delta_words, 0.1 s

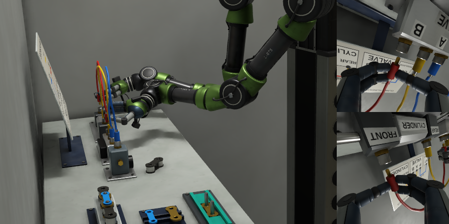R -302 529 2082, -67 10 -74, 71 -23 -67, 7, tips 0 -12 127, 12 12 130, -12 13 130. L -242 530 1811, -89 9 -45, 46 24 -86, 8, tips 0 12 127, 12 -12 130, -12 -13 130. Base. Camera 648, -2 28 96, 100 6 0

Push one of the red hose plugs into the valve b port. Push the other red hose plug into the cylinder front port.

R right 2 down 5 away 1 tipnear 3 tipright 3 close 7t500511494i500490495m500490495 L right 1 down 5 near 2 tipaway 3 tipleft 2 close 8t500489493i500510495m500511494 B500500500
